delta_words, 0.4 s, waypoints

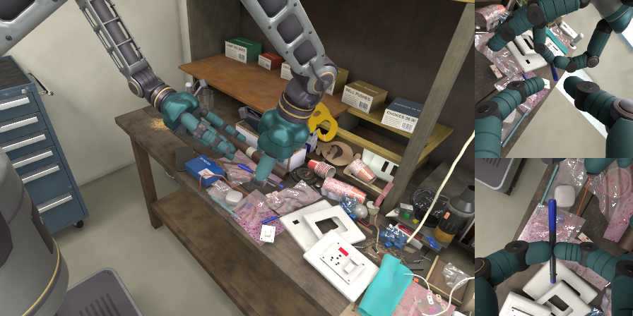R 71 579 676, -27 95 13, 36 -3 93, 1, tips 0 -17 208, 37 125 232, 0 12 210, -37 125 232. L -30 525 744, 77 34 -54, -26 -61 -75, 29, tips 0 30 232, 37 -165 206, 0 -27 235, -37 -159 211. Camera 1522, 0 61 80, 100 -1 0

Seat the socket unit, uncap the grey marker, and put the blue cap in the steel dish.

R left 8 up 13 away 13 cw 13 tipleft 3 close 1t500503499i500500500m500496497r500500500 L right 39 down 14 near 26 ccw 1 open 1t500501500i500501500m500500500r500493494
